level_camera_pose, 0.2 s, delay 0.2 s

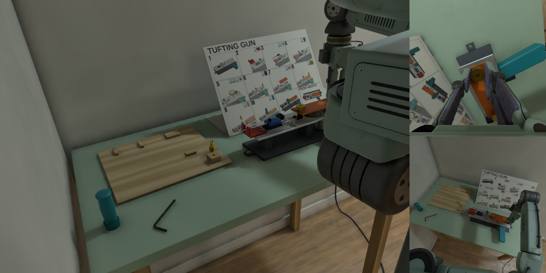R 362 340 875, 0 100 0, 5 0 -100, 24. Base. Camera 457, -4 46 89, 100 9 0
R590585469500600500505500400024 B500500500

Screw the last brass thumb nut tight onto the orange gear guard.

R590585469500600500488500401000
